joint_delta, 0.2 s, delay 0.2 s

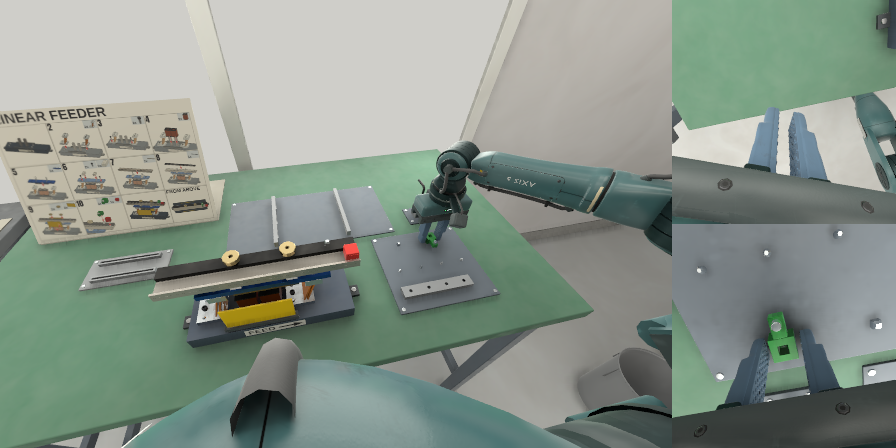R joints 74 57 -86 92 -99 81 -145, 481 -323 19, 0 0 -100, -1 100 0, 30. L joints 126 88 -104 117 101 -109 5, 331 412 235, 0 0 -100, -43 -90 0, 11. Torso joints 376. Base. Head -11 45. Camera 109 -16 486, 69 -14 -71, -19 -98 0

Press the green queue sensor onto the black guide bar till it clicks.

R500501500500500500499481 B500500500
